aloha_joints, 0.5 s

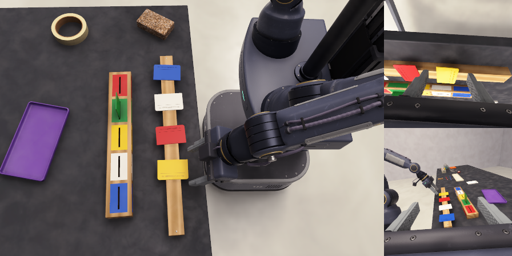R joints 29 19 14 97 59 88 63, 441 -151 226, 4 100 -7, 100 -4 -3, 110. L joints 7 -14 -13 133 -21 25 -10, 355 336 62, 53 2 -85, -2 100 0, 72. Torso joints 380. Camera 410 533 764, -7 -38 -92, -100 2 6
[0.124, -0.253, -0.232, 2.320, -0.364, 0.441, -0.167, 0.65, 0.503, 0.338, 0.251, 1.697, 1.024, 1.543, 1.097, 1.00, 0.380]

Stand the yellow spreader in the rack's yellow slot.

[0.134, -0.141, -0.261, 2.335, -0.367, 0.309, -0.170, 0.55, 0.503, 0.338, 0.251, 1.697, 1.024, 1.543, 1.097, 1.00, 0.380]
